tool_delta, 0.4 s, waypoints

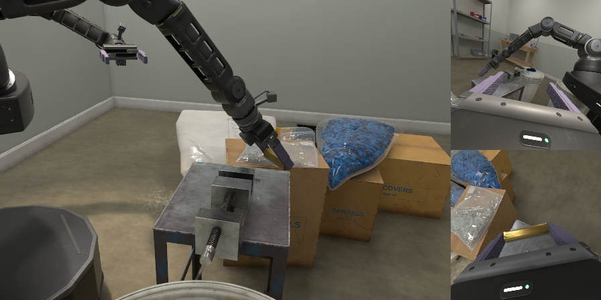R 158 400 897, 55 78 28, 46 0 -89, 104. L -318 187 1161, 42 7 -91, -91 -2 -42, 110. Camera 980, 1 40 92, 100 -3 0

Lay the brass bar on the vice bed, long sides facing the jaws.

R481526424526501468473 L500500500500500500500
